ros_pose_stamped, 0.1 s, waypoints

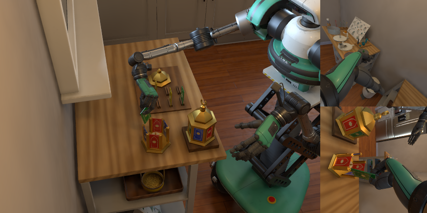R 640 -225 194, 51 26 -82, -45 89 1, 0, tips 15 39 124, 24 53 125, 6 52 126, -10 42 56, -22 41 51. L 534 217 392, 59 -56 -58, -70 -71 -3, 96, tips 15 12 123, 21 -106 124, 4 -106 125, -13 -107 122, -28 -104 102. Base. Camera 1137 772 1298, -36 -62 -70, -86 50 -1
right_pose: {position: {x: 0.6396, y: -0.2247, z: 0.1936}, orientation: {x: -0.218, y: 0.928, z: 0.074, w: 0.292}}
right_gripper: {position: 0.0000}
right_thumb: {thumb_x: 0.0152, thumb_y: 0.0386, thumb_z: 0.1241}
right_index: {index_x: 0.0238, index_y: 0.0525, index_z: 0.1251}
right_middle: {middle_x: 0.0060, middle_y: 0.0519, middle_z: 0.1256}
right_ring: {ring_x: -0.0103, ring_y: 0.0420, ring_z: 0.0562}
right_little: {little_x: -0.0217, little_y: 0.0414, little_z: 0.0512}
left_pose: {position: {x: 0.5338, y: 0.2168, z: 0.3917}, orientation: {x: 0.819, y: -0.344, z: 0.429, w: 0.163}}
left_gripper: {position: 0.0960}
left_thumb: {thumb_x: 0.0151, thumb_y: 0.0120, thumb_z: 0.1231}
left_index: {index_x: 0.0211, index_y: -0.1056, index_z: 0.1242}
left_middle: {middle_x: 0.0040, middle_y: -0.1062, middle_z: 0.1253}
left_ring: {ring_x: -0.0126, ring_y: -0.1069, ring_z: 0.1215}
left_little: {little_x: -0.0281, little_y: -0.1044, little_z: 0.1022}
base: {forward: 0.0000, left: 0.0000, turn_left: 0.000}

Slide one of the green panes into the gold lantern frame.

right_pose: {position: {x: 0.6459, y: -0.2251, z: 0.1883}, orientation: {x: -0.218, y: 0.928, z: 0.074, w: 0.292}}
right_thumb: {thumb_x: 0.0161, thumb_y: 0.0492, thumb_z: 0.1200}
right_index: {index_x: 0.0225, index_y: 0.0472, index_z: 0.1231}
right_middle: {middle_x: 0.0055, middle_y: 0.0473, middle_z: 0.1223}
right_ring: {ring_x: -0.0100, ring_y: 0.0419, ring_z: 0.0565}
right_little: {little_x: -0.0211, little_y: 0.0411, little_z: 0.0517}
left_pose: {position: {x: 0.5336, y: 0.2165, z: 0.3918}, orientation: {x: 0.819, y: -0.343, z: 0.430, w: 0.162}}
base: {forward: 0.0000, left: 0.0007, turn_left: 0.000}
